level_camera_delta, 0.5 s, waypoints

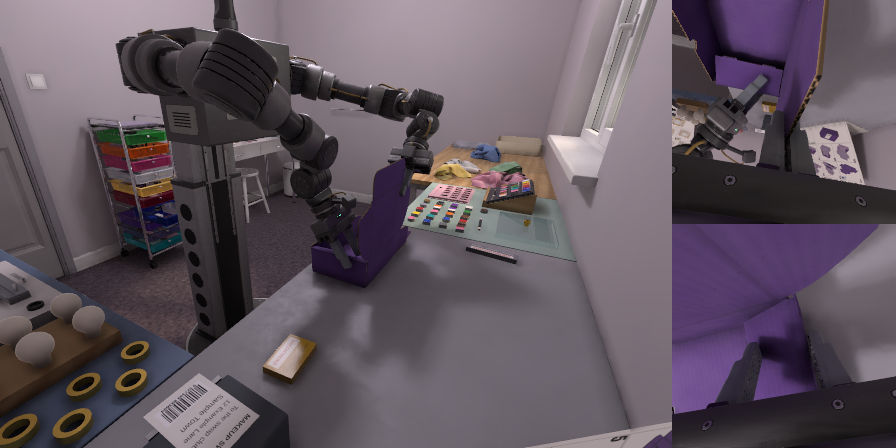R 46 373 679, 48 86 -16, -50 12 -86, 48. L 174 246 813, -35 71 -62, 86 -1 -50, 2. Base. Camera 1197, 1 39 92, 100 -2 0

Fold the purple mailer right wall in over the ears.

R497515495475500513489 L500503501501502502498 B500500500
